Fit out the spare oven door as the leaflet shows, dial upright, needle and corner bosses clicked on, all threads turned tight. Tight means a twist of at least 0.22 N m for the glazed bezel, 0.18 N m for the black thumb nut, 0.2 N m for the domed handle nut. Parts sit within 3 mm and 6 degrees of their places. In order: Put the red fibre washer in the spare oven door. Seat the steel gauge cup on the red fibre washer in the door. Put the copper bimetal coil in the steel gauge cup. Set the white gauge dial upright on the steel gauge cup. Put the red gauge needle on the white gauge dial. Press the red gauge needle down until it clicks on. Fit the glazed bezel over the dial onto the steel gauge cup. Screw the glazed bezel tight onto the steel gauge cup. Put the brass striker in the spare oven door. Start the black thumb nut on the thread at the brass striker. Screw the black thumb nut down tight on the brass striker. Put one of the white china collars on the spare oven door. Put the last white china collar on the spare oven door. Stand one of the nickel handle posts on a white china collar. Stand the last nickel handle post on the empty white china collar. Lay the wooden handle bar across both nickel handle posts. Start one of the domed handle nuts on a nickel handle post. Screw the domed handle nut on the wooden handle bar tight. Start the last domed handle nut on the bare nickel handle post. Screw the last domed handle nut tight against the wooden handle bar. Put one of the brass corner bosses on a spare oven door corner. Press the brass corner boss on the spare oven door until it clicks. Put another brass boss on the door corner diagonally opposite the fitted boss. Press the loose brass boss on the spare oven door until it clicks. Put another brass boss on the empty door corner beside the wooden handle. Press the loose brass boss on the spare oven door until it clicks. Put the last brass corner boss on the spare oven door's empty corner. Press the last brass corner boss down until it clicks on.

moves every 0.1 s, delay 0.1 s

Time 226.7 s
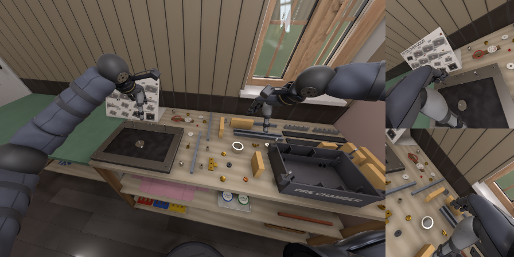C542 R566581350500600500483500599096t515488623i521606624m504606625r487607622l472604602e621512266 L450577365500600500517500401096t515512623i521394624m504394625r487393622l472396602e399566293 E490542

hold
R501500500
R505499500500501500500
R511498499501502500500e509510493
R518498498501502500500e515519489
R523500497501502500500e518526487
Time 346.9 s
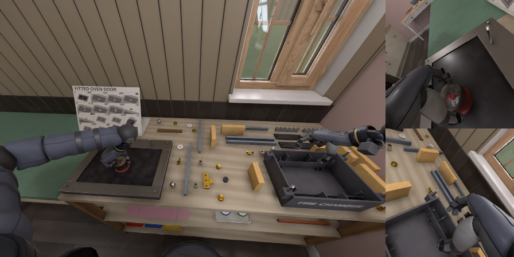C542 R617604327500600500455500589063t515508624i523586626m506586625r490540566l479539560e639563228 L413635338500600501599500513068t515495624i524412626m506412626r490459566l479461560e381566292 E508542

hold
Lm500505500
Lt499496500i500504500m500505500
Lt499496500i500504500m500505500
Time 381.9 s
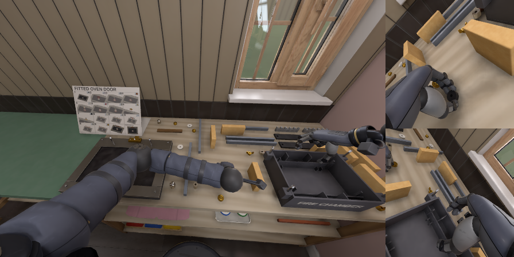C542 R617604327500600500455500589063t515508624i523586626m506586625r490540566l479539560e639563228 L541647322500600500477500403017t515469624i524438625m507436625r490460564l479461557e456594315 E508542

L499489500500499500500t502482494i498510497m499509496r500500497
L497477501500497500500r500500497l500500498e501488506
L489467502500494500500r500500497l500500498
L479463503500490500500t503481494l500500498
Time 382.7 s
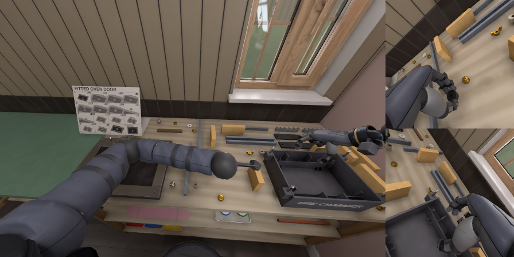C542 R617604327500600500455500589063t515508624i523586626m506586625r490540566l479539560e639563228 L525627324500600500499500400017t515469624i524438626m506436625r491460558l479460552e448587319 E508542

L450488510500483500500e464461509
L450491510500482501500e466460506
L452493511499482501500r500499499l500499499e468461502
L453494512499482500500e469462498
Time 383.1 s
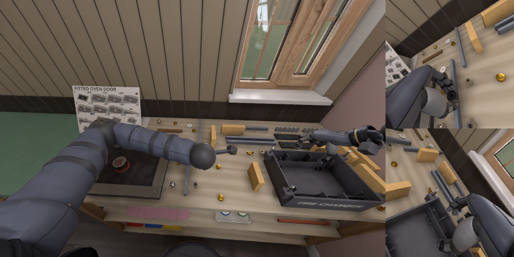C542 R617604327500600500455500589063t515508624i523586626m506586625r490540566l479539560e639563228 L504621329500600501524501403017t515469624i524438625m507437625r490459557l478459551e433571323 E508542

L454496514500482500500e470460496
Re500502499 L455497514500482501500r500498499e473464494
L457497515500482501500e472479491
Re500499500 L458498517500483500500e471492488
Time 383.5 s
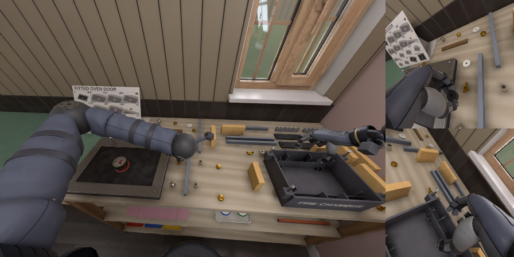C542 R617604327500600500455500589063t515508624i523586626m506586625r490540566l479539560e639563228 L485620335500600501549500413017t515469624i524438625m507437625r490457556l478458551e420555321 E508542

L458500518499483500500e470498487
Re500497500 L458499520500482500500e475498488
L459500520500482501500e477501488
L460500522500483501500e478499488
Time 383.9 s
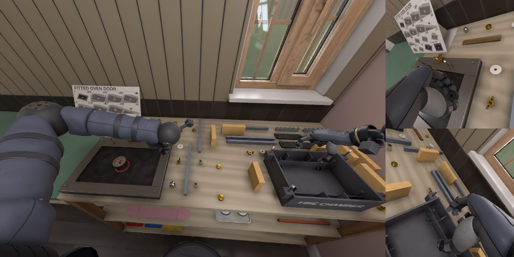C542 R617604327500600500455500589063t515508624i523586626m506586625r490540566l479539560e639563228 L467619343500600500570500429017t515469624i524438625m507437625r490457556l478458550e408553316 E508542

L459502524500483500500e481502488
L459501526500482500500e485500490
L459502527500482500500e488502492
L459501529501483501500e490501493
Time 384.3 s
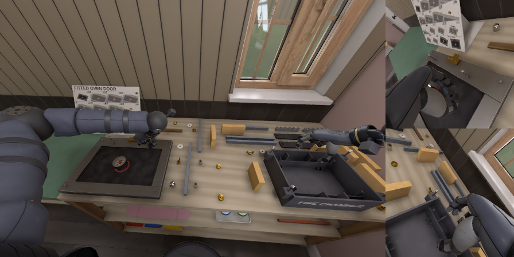C542 R617604327500600500455500589063t515508624i523586626m506586625r490540566l479539560e639563228 L449620354500600500586500449017t515469624i524438625m507437625r490457556l478458550e400553311 E508542

L458504530501484501500e493502495
L458505532500484500500e497504498
L460506533500484500500e501504501
L461509532500486500500e505504504
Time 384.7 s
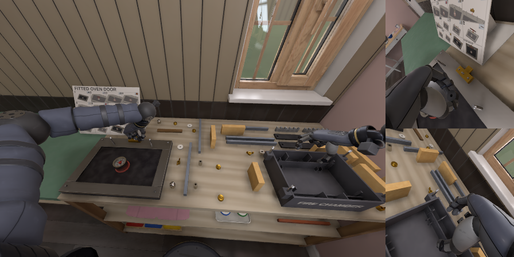C542 R617604327500600500455500589063t515508624i523586626m506586625r490540566l479539560e639563228 L431622368500600500596500472017t515469624i524438625m507437625r490457556l478458550e397555309 E508542

L466513528501488501500
L472516523501490501500
L483518515501494500500
L493517507501497500500
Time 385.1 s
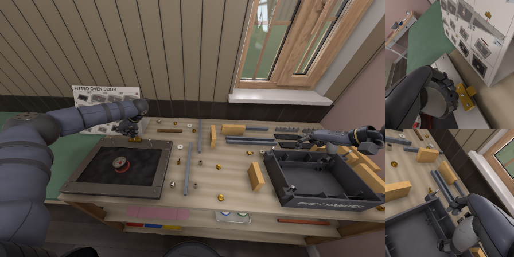C542 R617604327500600500455500589063t515508624i523586626m506586625r490540566l479539560e639563228 L419627378500600500599500487017t515469624i524438625m507437625r490457556l478458550e400558311 E508542

L499511502
L500504500
hold
hold
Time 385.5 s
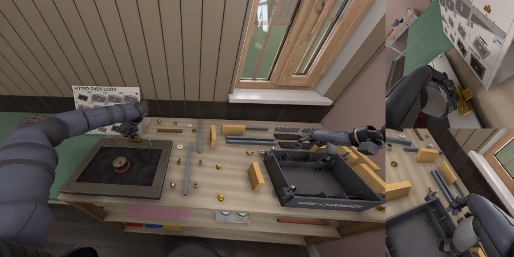C542 R617604327500600500455500589063t515508624i523586626m506586625r490540566l479539560e639563228 L417632380500600500600500490017t515469624i524438625m507437625r490457556l478458550e401560312 E508542

L501500500
L501501501
L502502501
L502503500
L501505500
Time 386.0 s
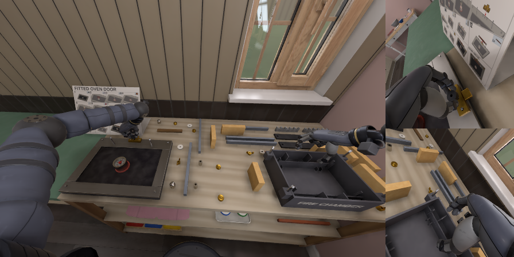C542 R617604327500600500455500589063t515508624i523586626m506586625r490540566l479539560e639563228 L417633380500600501599500490017t515469624i524438625m507437625r490457556l478458550e402561312 E508542

L500506500
L499505500
L500505500
hold
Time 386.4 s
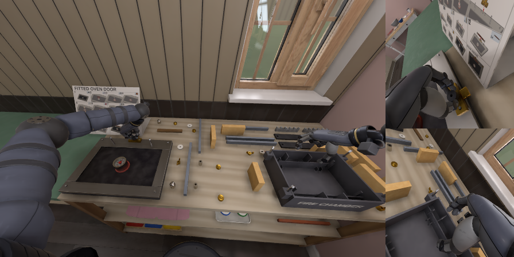C542 R617604327500600500455500589063t515508624i523586626m506586625r490540566l479539560e639563228 L417635381500600501600500490017t515469624i524438625m507437625r490457556l478458550e402562312 E508542

hold
hold
L500499500500521500500
L500499499500543500500e470489480
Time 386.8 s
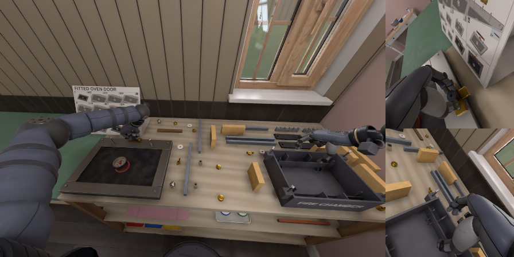C542 R617604327500600500455500589063t515508624i523586626m506586625r490540566l479539560e639563228 L417636380500600501600500490017t515469624i524438625m507436625r490457556l478458550e402562312 E508542

L500499499500552500500
L500499499500552500500
L500499499500552500500
L500499498500551500500e472495469
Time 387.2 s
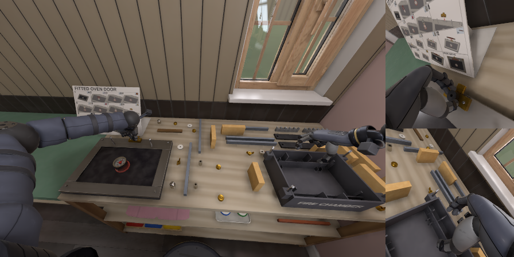C542 R617604327500600500455500589063t515508624i523586626m506586625r490540566l479539560e639563228 L417636380500600500570500429017t516469624i524438625m506437625r490457556l478458550e389559302 E508542

L500499498500547500500
L500499498500542499500e486492484
L500499499500537499500
L500499499500532500500
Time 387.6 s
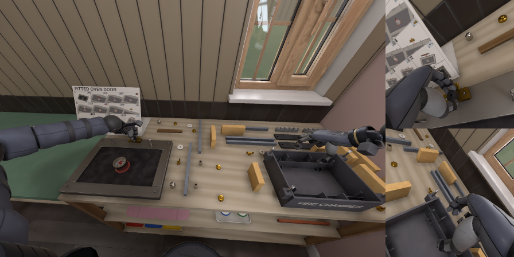C542 R617605327500600500455500589063t515508624i523586626m506586625r490540566l479539560e639563228 L417636380499600500515500401017t516469624i524437625m506436625r490457556l478458550e380557292 E508542

L499499499500528500500
L499499499500527500500
L499499499500527500500
L499499499499528500500e502516502
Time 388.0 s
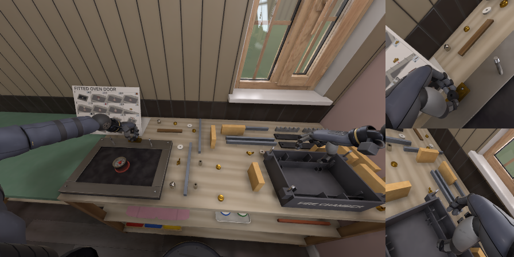C542 R617604327500600500455500589063t515508624i523586626m506586625r490540566l479539560e639563228 L417636380499600501464500407017t516469624i524437625m506436625r490457556l478458550e378556290 E508542

L499499500499528499500
L499499500499529499500e507521507
L499498500499535500500e513526512
L499499499499543500500
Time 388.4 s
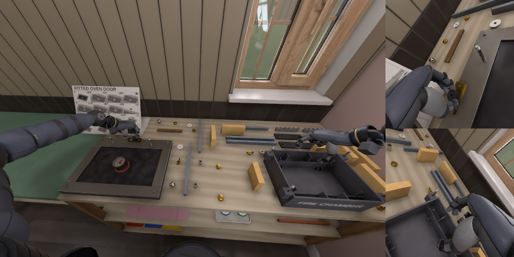C542 R617604327500600500455500589063t515508624i523586626m506586625r490540566l479539560e639563228 L416635380499600501429500429017t517469624i524437625m506437625r490457556l478458550e380563291 E508542

L499499499499545499500
L499499500499543499500
L499499500499538500500
L499498499499524500500t500482494
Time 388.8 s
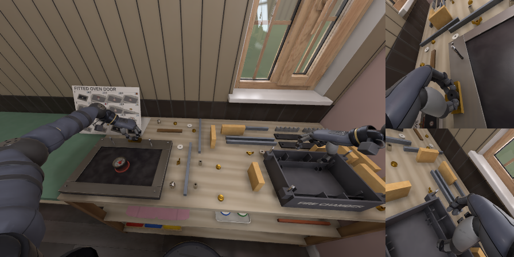C542 R617604327500600500455500589063t515508624i523586626m506586625r490540566l479539560e639563228 L416636380499600501401500484017t517469624i524437626m507436625r490457556l478458550e392571303 E508542

hold
hold
L499498499499500500500
hold
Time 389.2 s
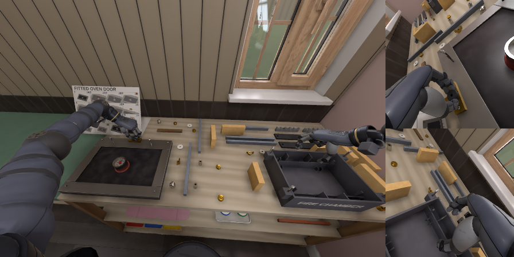C542 R617604327500600500455500589063t515508624i523586626m506586625r490540566l479539560e639563228 L416635380500600501400500506017t517469624i524437626m506436625r490457556l478458550e400572309 E508542

hold
L500500500500500500500
hold
hold
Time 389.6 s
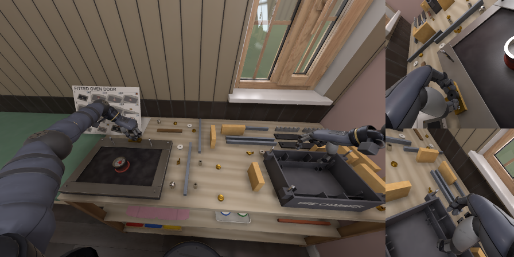C542 R617604327500600500455500589063t515508624i523586626m506586625r490540566l479539560e639563228 L416636380499600501400499506017t517469624i524437626m507436625r490457556l478458550e400572309 E508542

hold
Lt499484495i498510497m499508497
Lt500493498i499504499m500504499
Lt500501500i500499500m500499500
Lt500502500i500498500m500498500
Lt500503500i500497500m500497500
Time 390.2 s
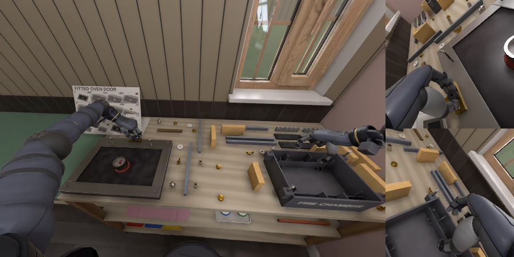C542 R617604327500600500455500589063t515508624i523586626m506586625r490540566l479539560e639563228 L416636381499600502400499507020t517470624i524435626m506435626r490457556l478458550e400572310 E508542

Lt500504500i500497500m500497500
Lt499506500i500494500m500495500r500502504l500502503
Li499496500m500497500l500501503
Lt499503500r500502507l501502506
